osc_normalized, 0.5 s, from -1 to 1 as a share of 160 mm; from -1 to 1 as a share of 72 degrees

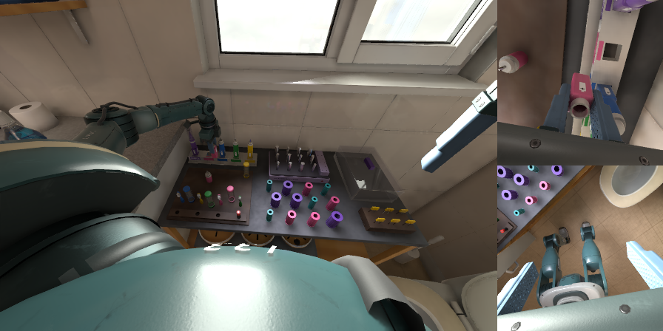R 328 -129 468, 0 0 -100, 0 -100 0, 110. L 503 487 102, 0 -1 -100, 93 37 0, 24. Base. Head 32 47. Camera 97 42 604, 58 36 -73, 53 -85 0

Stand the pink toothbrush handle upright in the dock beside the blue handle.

[0.000, 0.000, 0.000, 0.000, 0.000, 0.000, -1.00, 0.086, 0.323, -0.110, 0.004, 0.004, 0.075, 0.59, 0.000, 0.000, 0.000, 0.000, 0.000]
